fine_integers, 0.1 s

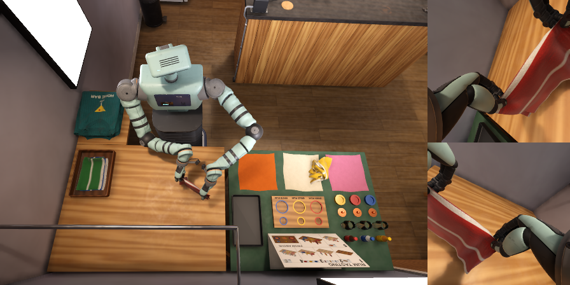R 459 34 163, 9 12 -99, 80 -60 0, 0, tips 13 36 102, 17 49 104, 4 49 104. L 555 165 163, 10 13 -99, -80 60 0, 1, tips 13 -36 103, 17 -48 105, 3 -50 104. Base. Camera 769 144 1495, -37 6 -93, 4 100 4
45940,3352,16328,-27458,-13731,-2131,32,1340,3571,10227,1702,4862,10448,404,4864,10355,55522,16538,16274,-13382,26779,1092,85,1346,-3577,10271,1707,-4845,10499,325,-5000,10388,0,0,0

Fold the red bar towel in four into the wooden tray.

45495,5548,16729,-27293,-13785,-2349,0,1416,4408,9868,1698,4089,10160,415,4609,10253,54924,18888,16532,-13478,26656,1215,0,1468,-4629,9848,1708,-3914,10168,336,-4823,10325,-5,0,0
